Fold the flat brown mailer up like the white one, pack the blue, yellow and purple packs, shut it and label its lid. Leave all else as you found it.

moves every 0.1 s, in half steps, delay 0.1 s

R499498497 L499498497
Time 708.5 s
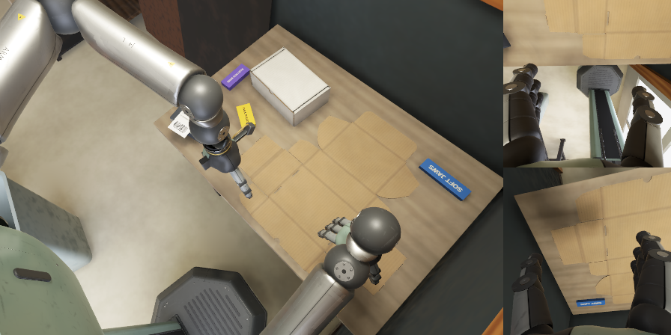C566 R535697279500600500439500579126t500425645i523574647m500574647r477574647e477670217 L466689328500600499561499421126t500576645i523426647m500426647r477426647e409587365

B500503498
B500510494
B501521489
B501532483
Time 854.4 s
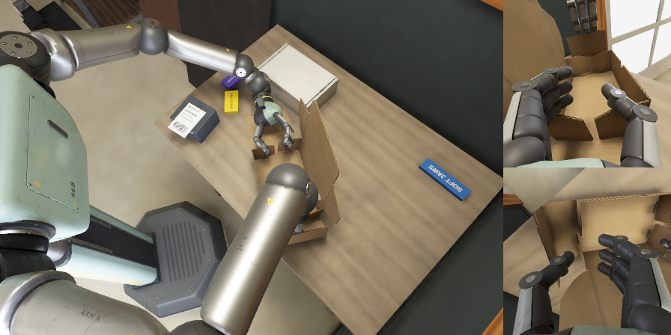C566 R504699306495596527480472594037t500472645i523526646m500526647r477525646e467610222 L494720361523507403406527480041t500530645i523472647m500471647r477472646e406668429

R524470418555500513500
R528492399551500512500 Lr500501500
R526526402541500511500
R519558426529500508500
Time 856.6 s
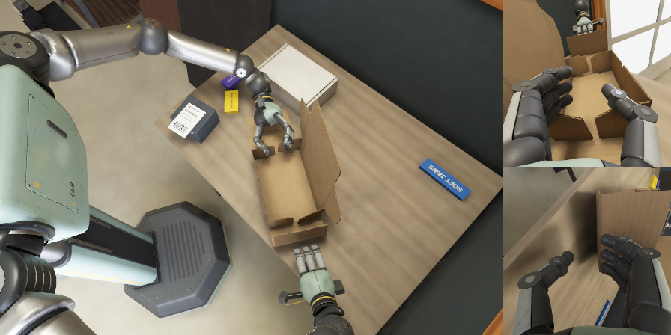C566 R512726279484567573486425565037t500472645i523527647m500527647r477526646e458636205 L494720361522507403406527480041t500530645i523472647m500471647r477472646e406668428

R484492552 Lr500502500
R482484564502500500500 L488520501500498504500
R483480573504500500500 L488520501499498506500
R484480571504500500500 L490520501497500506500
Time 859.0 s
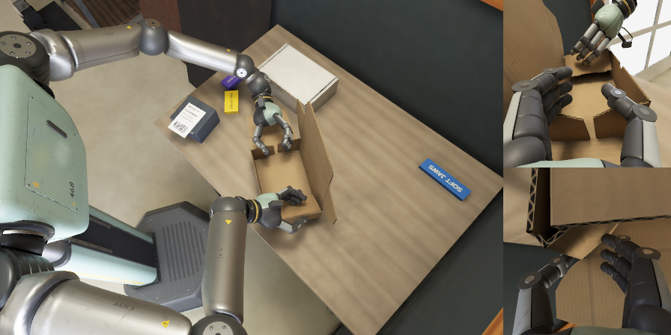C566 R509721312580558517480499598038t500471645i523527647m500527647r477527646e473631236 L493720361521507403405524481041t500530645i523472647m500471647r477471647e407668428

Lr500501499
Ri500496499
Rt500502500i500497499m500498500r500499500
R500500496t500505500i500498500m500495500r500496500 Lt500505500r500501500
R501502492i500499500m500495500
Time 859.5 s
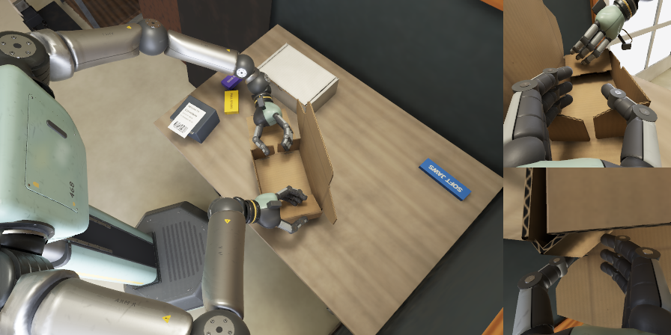C566 R509721312580557517480499598035t500473645i523528647m500525647r477526646e473631236 L493720361521507403405523481041t500530645i523472647m500471647r477472646e407668428

R501502492t500505500m500495500r500496500
R503502492t500505500i500498499m500495500r500496500
R503502492t500505500m500495500r500496500 Lr500500501
R503500492t500505500i500498499m500495500r500496500
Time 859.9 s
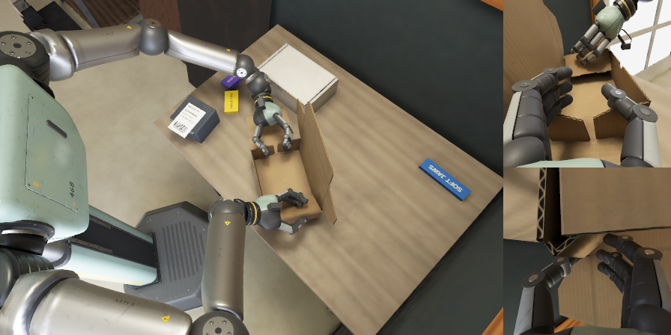C566 R510721311580557517480499598023t500478645i523532647m500519647r477521646e473630236 L493720361521507403405523481041t500530645i523472647m500471647r477472646e407668428

R503502490t500505500i500498499m500494500r500496500
R501502490t500505500i500498499m500494500r500496500
R501502490t500505500i500499499m500494500r500496500
R503502492t500505500i500499499m500494499r500496500 Lt500505500r500501500
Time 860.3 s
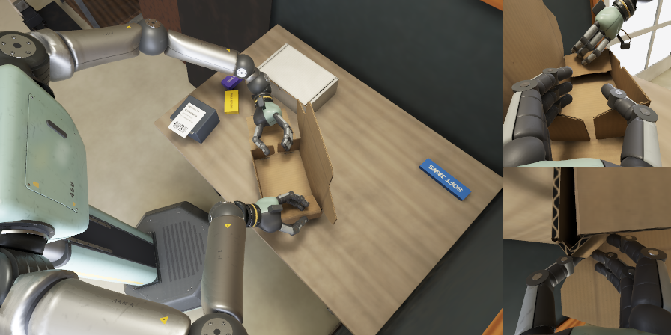C566 R510721309580557517480499598013t500484645i523535647m500514647r477516646e473628235 L493720361521507403405523481041t500530645i523472647m500471647r477471647e407668428

R503502492t500505500i500499499m500499499r500496500
R503502494498500500500t500505500i500499500r500496500
Rt500505500i500499500r500496500 Lt500506501
Rt500499500i500499500r500496500
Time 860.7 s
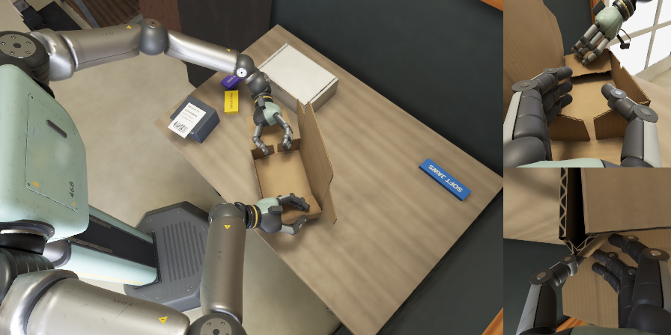C566 R510721309580557517480499598011t500488645i523537647m500516647r477512646e472628235 L493720361521507403405523481041t500530644i523472647m500471647r477471647e407668428

Ri500499500m500498499r500496500
Rr500496500
Rt500499500i500499500r500495500
Rm500498499r500495500 Lr500501499
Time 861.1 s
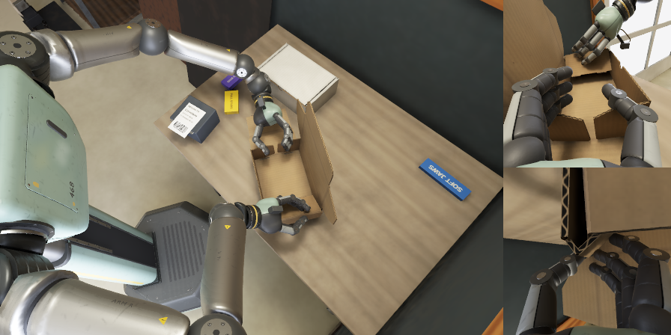C566 R510721309580557517480499598013t500486645i523538647m500517647r477508646e472628235 L493720361521507403405523481042t500531645i523472647m500471647r477471647e407668428

Rt500505498i500497500m500496499r500499499
Rt500506498r500500499
hold
Lt500504501
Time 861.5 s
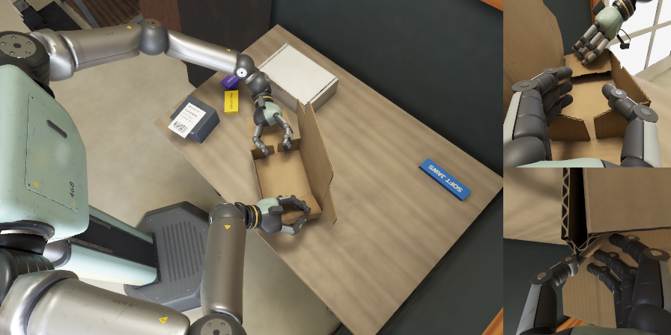C566 R510721309580557517480500598010t500489644i523538647m500517647r477506646e472628235 L493720361521507403405523481042t500531645i523472647m500471647r477472646e407668428

Rt500503499i500496499m500495498
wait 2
Lt500504500r500500501
Ri500497500
hold
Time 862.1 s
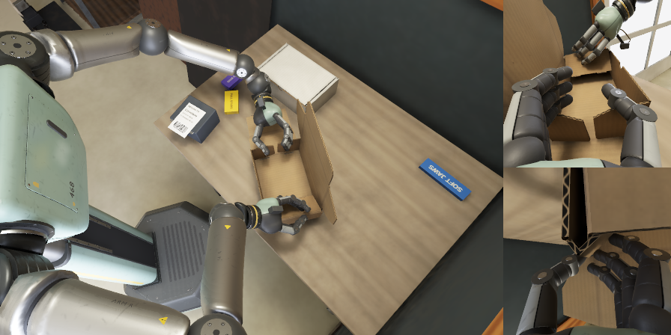C566 R510721309580557517480500598010t500489644i523538646m500517647r477506646e472628235 L493720361521507403405523481041t500530645i523472647m500471647r477472646e407668428

hold
hold
Lt500505500
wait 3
Lr500501499
hold
hold
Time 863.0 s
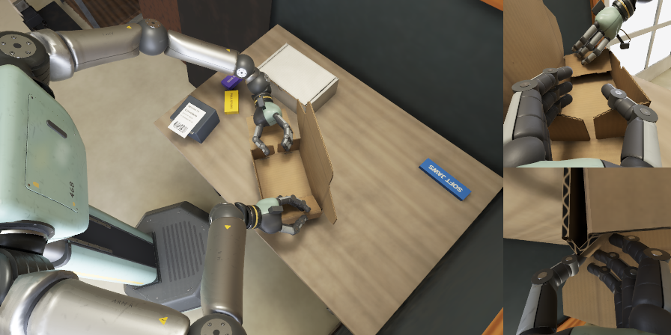C566 R510721309580557517480500598010t500489644i523538646m500517647r477506646e472628235 L493720361521507403405523481041t500530645i523472647m500471647r477472646e407668428

Lr500501500
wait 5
Lt500506501
hold
hold
Lt500505501
hold
Lr500500501
hold
hold
hold
Lt500504500
Lr500501499
hold
hold
R498508498516500504500
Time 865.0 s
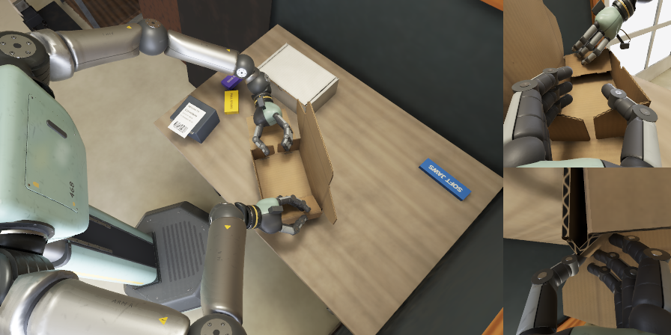C566 R510721309580557517480500598010t500489644i523538646m500517647r477506646e472628235 L493720361521507403405523481041t500530645i523472647m500471647r477472646e407668428

R498512496531500508500
R501512494529500508500m500495499e500460504
R500516496t500504499i500498500m500494499r500499500e499502494
R498520500496498500500t500505498m500493498e499530490
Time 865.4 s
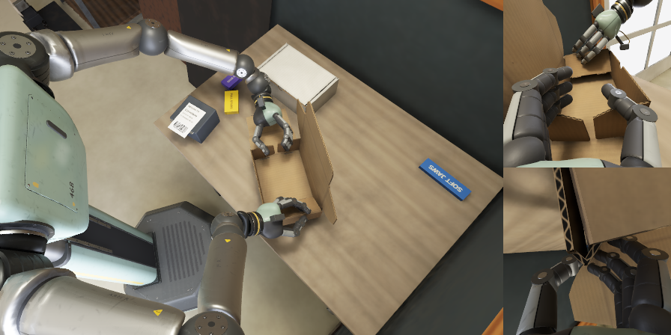C566 R510722308578556527480481596010t500490644i523535646m500517647r477506646e472621235 L493720361521507403405523481041t500530645i523472647m500471647r477471646e407668428

R498524500480498498500i500498500m500492498r500498499e497550488
R500524500472500495500t500505498i500498500m500491497e497564492
R498526498470500496500t500506498i500497500m500489497r500498500e494568497
R498528498470500498500t500508497m500491498r500498500
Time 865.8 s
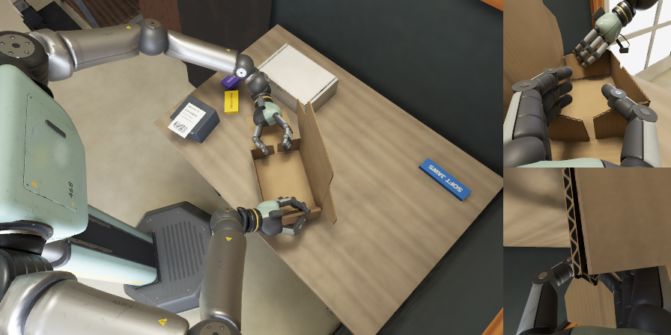C566 R510724309581555520480495598008t500491643i523533646m500517646r477504644e472628233 L493720361521507403405523481041t500530645i523472647m500471647r477471646e407668428

R498532496472500499500t500509496i500497499m500491498
R498532496476500499500t500510496i500497499m500491498r500498500
R498534496478500501500t500511495i500497499r500498500
R499536494481500504500m500490498
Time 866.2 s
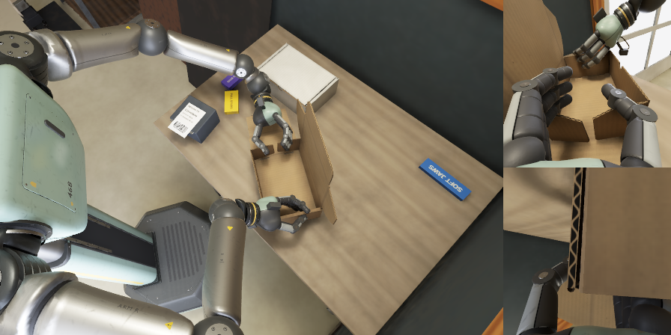C566 R510725309584554509480515597006t500491644i523530646m500515646r477501643e470643234 L493720361521507403405523481041t500530645i523472647m500471647r477471646e407668428

Rt500513494i500498500m500490497 Lr500502500
hold
Rt500514493i500498500m500489497r500498501
hold
R499536492495500507500t500516492i500498499m500489496r500498500 Lt500505500
R499538492
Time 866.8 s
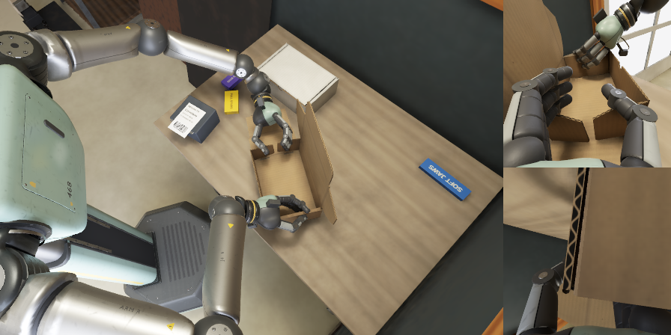C566 R510725310584553507481518596006t500491644i523527645m500515647r477500643e470645234 L493720361521507403405523481041t500530645i523472647m500471647r477471647e407668427

R499540492493500507500t500517491i500498500m500488496r500497500 Lr500503500
R499542492t500518491i500498500r500497500
R497544492t500519490m500487496
R497544492495500509500
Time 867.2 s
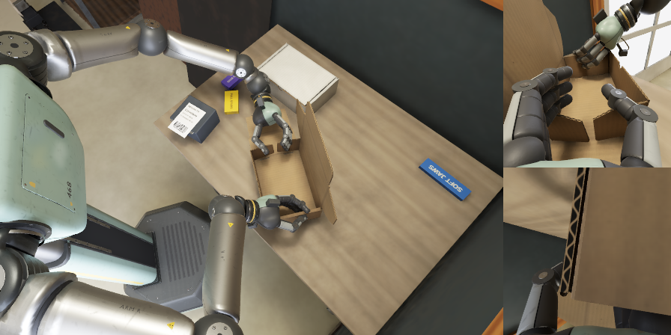C566 R510725310585552506481519596006t500491644i523525645m500515646r477499642e470646235 L493720361521507403405523481041t500530645i523472647m500471647r477471647e407668427

Rt500520489i500498499m500486495r500496499
Rt500521488
Lt500505501
Rt500518491i500501501m500488496r500498500
Rt500515493i500503501m500490497r500500501
Rt500513494i500504501m500491497
Rt500512495i500504501m500492498r500502502
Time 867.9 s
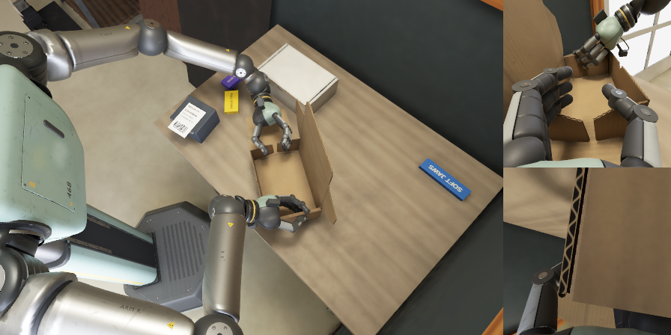C566 R510725310585553506481520596006t500491644i523525645m500514646r477499642e470646235 L493720361521507403405523481042t500531645i523472647m500471647r477472647e407668427

Rt500511495i500504501
Rt500510496r500503503
Rt500510496m500493498 Lr500501500
Rt500510496r500504503
Rt500510496i500501500
Rm500494499
Rt500509496i500501500 Lt500503501
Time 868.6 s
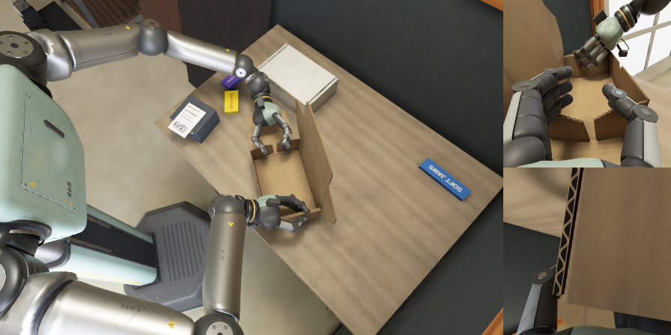C566 R510725310585553506481520596007t500489644i523530646m500514646r477497641e470647235 L493720361521507403405523481042t500531645i523472647m500471647r477472647e407668428

Rt500515493i500498499m500492497r500502502
Rt500522488i500493499m500487496r500498501 Lt500503500
R497544490t500524487i500492498m500487495r500498500 Lt500503500
R497544490495500507500i500494499
Rm500487495 Lt500503500
hold
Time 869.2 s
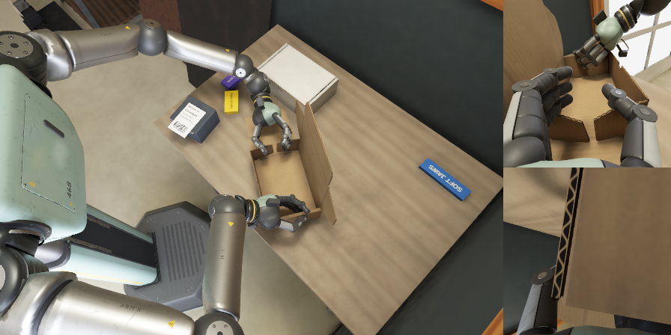C566 R510725310585552506481521596006t500490644i523522644m500513646r477497640e470647235 L493720361521507403405523481041t500530645i523472647m500471647r477472647e407668428

Lr500501500
R497546492
R497546492495500509500 Lr500500499
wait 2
Rt500521489i500501501m500488496r500499502
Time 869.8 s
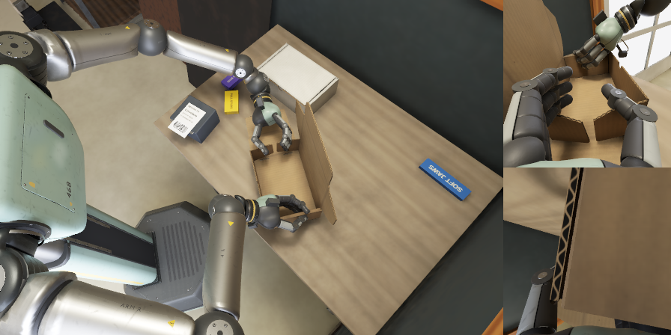C566 R510725310585552505481521596006t500490644i523522644m500513646r477497640e470647236 L493720361521507403405523481041t500530645i523472647m500471647r477472646e407668427

Rt500518491i500503501m500490497r500501502 Lr500500501
Rt500516493i500505501m500492498r500502503
Rt500514494r500503503 Lr500501501
Rt500513494i500504500m500493498
Rt500512495i500503500m500494498r500504504
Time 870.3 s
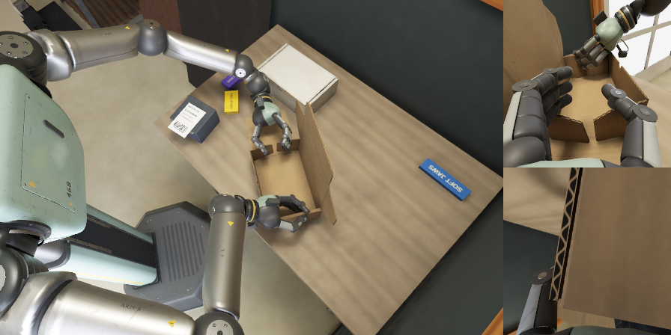C566 R510725310585552505481521596007t500489644i523526645m500513646r477497640e470647236 L493720361521507403405523481041t500530645i523472647m500471647r477471647e407668427

Ri500503500r500505504
Rt500511495 Lt500504500
Rt500511496m500495499
hold
Rt500512495
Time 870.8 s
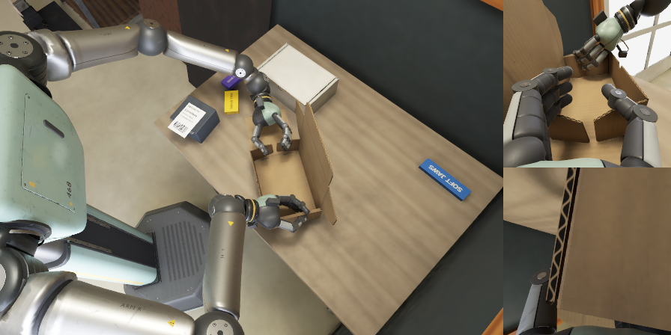C566 R510725310585552505481522596007t500488645i523529645m500513646r477496640e470647236 L493720361521507403405523481041t500530645i523472647m500471647r477471647e407668428

Rt500520491i500496500m500491497r500502503
Rt500525487i500493499m500488496r500500502 Lr500502500
Ri500493499 Lr500502499
Rt500525486r500499501 Lt500504501
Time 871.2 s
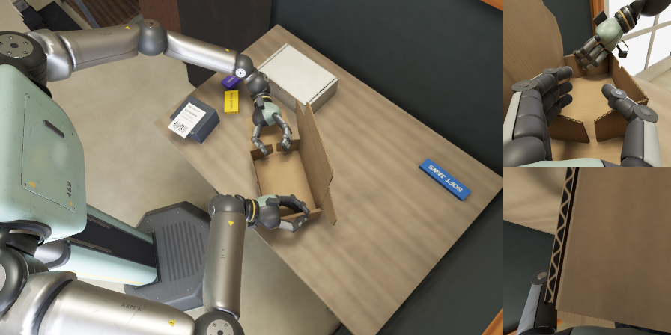C566 R510725310585552505481522596006t500488645i523524645m500512646r477496640e470647236 L493720361521507403405523481041t500530645i523472647m500471647r477471647e407668428

R497546490
hold
hold
hold
Lt500503500
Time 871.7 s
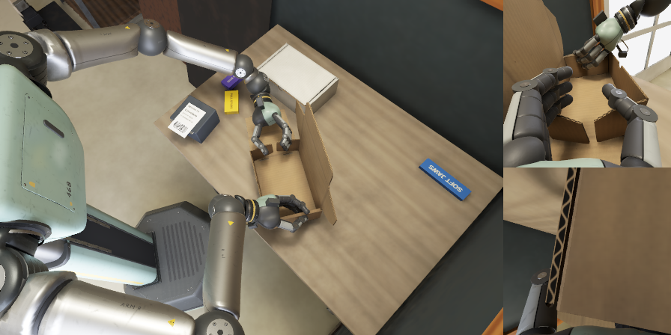C566 R510725310586552505481522596006t500488645i523523645m500512646r477496640e470647236 L493720361521507403405523481041t500530645i523472647m500471647r477472646e407668428

Lr500501500
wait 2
Rt500523488i500501500m500489496r500500502
Rt500519491i500503501m500491497r500502503
Rt500517492i500504501m500492498r500503504
Rt500515493i500505501m500493498r500504504 Lr500500501
Rt500514494m500494498r500505504
Rt500513494i500503500m500495498
Rt500513495r500506505 Lt500503500
Rt500512495i500502500
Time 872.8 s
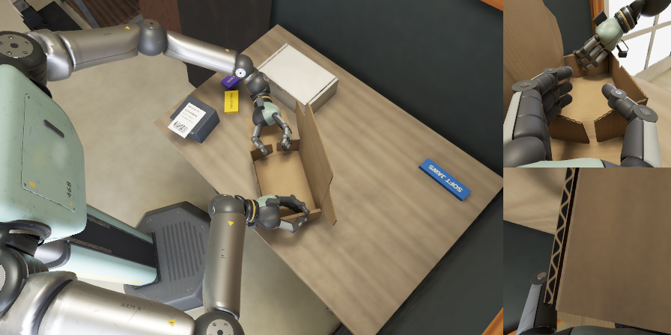C566 R510725310586552505481522596007t500488645i523528645m500512646r477495639e470647236 L493720361521507403405523481041t500530645i523472647m500471647r477471647e407668428

Rm500496499
Rr500507505
R497544492t500509497m500497499r500505504 Lr500502499
R497536492503500512500t500503499m500499500r500502501 Lt500503501
R495528491510498513500t500499500m500501500r500501500
R495518491515498512500
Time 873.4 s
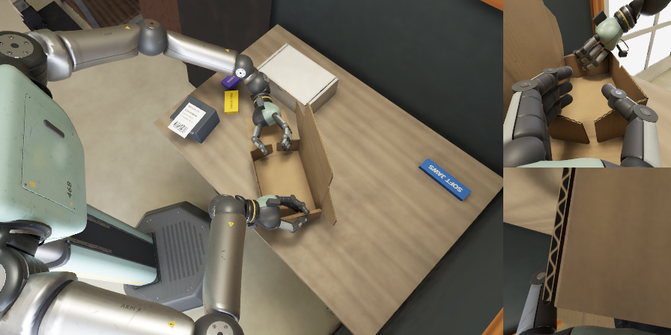C566 R510725310584553508480517597009t500486645i523529645m500512646r477495639e470644235 L493720361521507403405523481042t500531645i523472647m500471647r477472646e407668428

R493510491515498512500i500501500m500502500r500502501 L496518498500498502500
R493502493515500510500t500500499i500502500r500502501
R492496497515500510500t500498499i500504500m500503500r500504501
R494496503508500519500t500492499i500508500m500507500r500514504e495502477 Lt500501500
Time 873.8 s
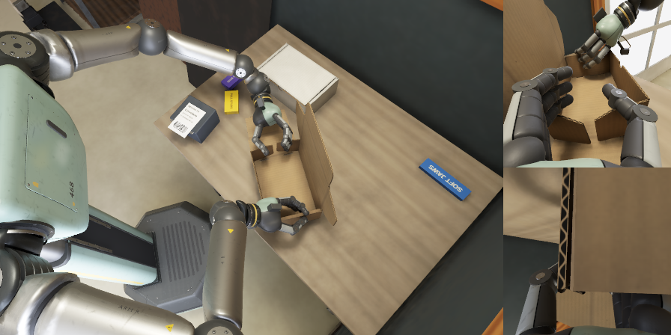C566 R510725309581557514479505598013t500485645i523531645m500515646r477497639e471637232 L493720360522507403405524480042t500531645i523472647m500471647r477473646e406668428

R495500505501500528500t500487500i500511501m500510500r500528506
R496506503498500538500t500486500m500511500r500527507 Lr500499501
R493512505495500544500t500491501i500505501m500510501r500528508
R491516507493500545500t500496500i500501500m500505500r500529507
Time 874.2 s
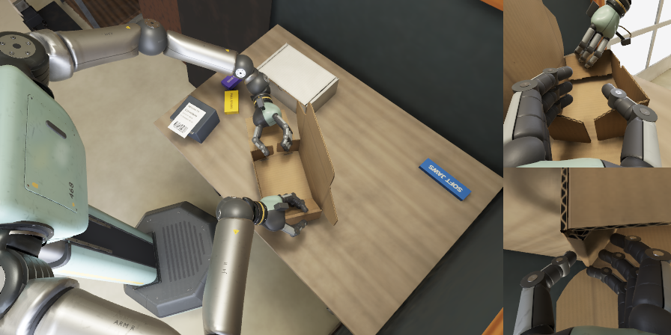C566 R509724309564575514479500598037t500472645i523541646m500527646r477506639e469641228 L493720360522507403405524480041t500530645i523472647m500471647r477471647e406668428

R489522507491500545500i500499500m500501500r500533508 Lt500502500
R497512506489500543500i500498500m500498500r500515503
R496508502489500543500r500499501
R494514499491500539500i500498500m500497500r500493500 L494518501r500501499
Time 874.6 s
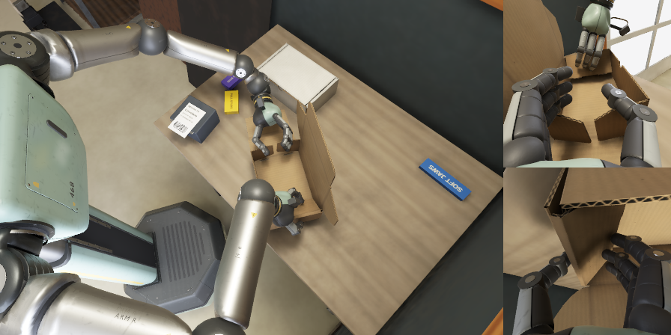C566 R506728311536593508479500598039t500472645i523540646m500528647r477534647e471639235 L493720361522507403405524480041t500530645i523472647m500471647r477471647e406668428

R492520499492500533500i500497500r500493499
R492526497493500525500i500497500
R492528499496500520500i500497500m500498500r500498500
R494520499499500512500i500497500m500498500 Lr500501500
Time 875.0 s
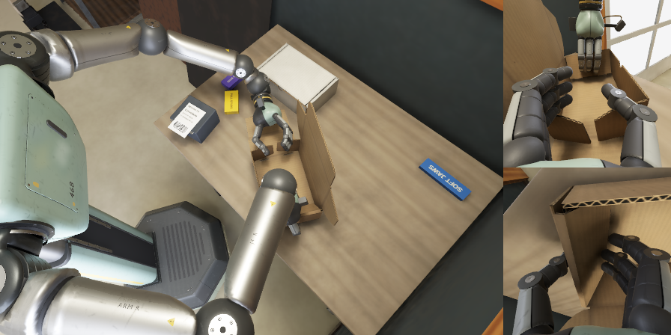C566 R504733310515599503478500598038t500472645i523537646m500527647r477527646e473640242 L493720361522507403405524480041t500530645i523472647m500471647r477472646e406668428

Ri500497500
Ri500497500m500498500
Ri500496500
hold
Ri500496500
R500502496
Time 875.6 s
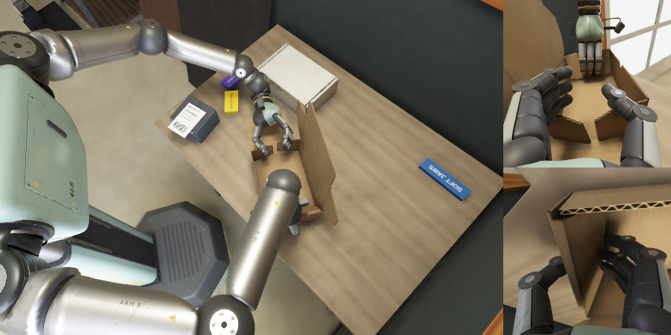C566 R504734310514599503479500598037t500472645i523532647m500526647r477527647e472641242 L493720361522507403405524480041t500530645i523472647m500471647r477472646e406668428

R502504496i500497500
Ri500497500 Lr500501501
Ri500496500
hold
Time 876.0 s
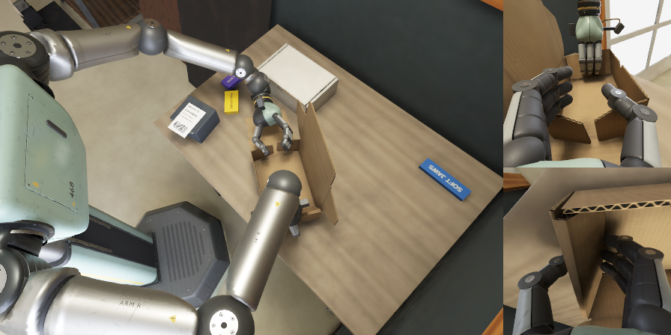C566 R504734310514599503479500598037t500472645i523529647m500526647r477527647e472641242 L493720361522507403405524480041t500530645i523472647m500471647r477471647e406668428

Lt500503499
R500500498t500503500i500499500m500499500r500497500
R500500496t500505500m500500499r500495500e502494502
R501500494m500501500r500495500 Lt500503500
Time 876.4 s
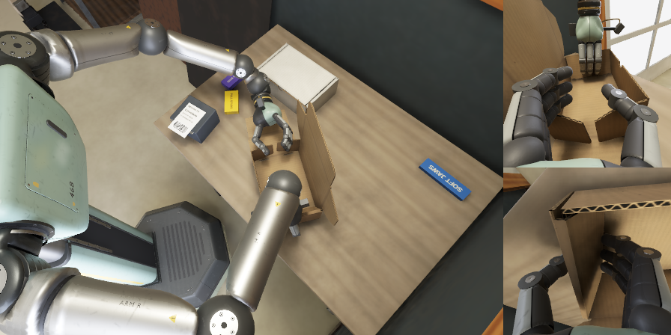C566 R504734310514599503479500598035t500473645i523528647m500526647r477525647e473641242 L493720361522507403405524480041t500530644i523472647m500471647r477471647e406668428

R501500492t500505500m500501500r500495500
R501502492t500505500r500500499 Lt500503501r500501499
R501500492t500505500r500500499
R501500494t500505500
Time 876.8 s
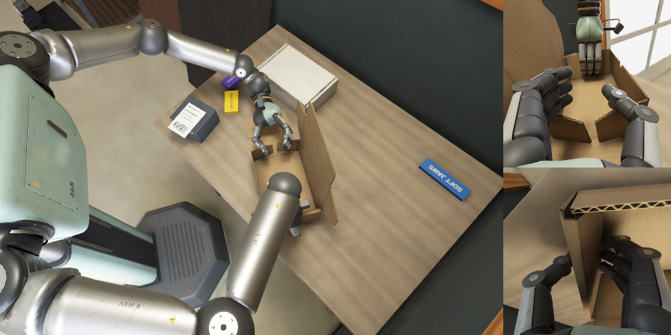C566 R505735309514599503479500598031t500478645i523527647m500527647r477525647e472640241 L493720361522507403405524480041t500530644i523472647m500471647r477472647e406668428

R500500496t500505500
R500500498502500500500t500505500r500499500 Lt500502501
R500500498t500505500r500499500
R500500498502500500500t500505500r500499500
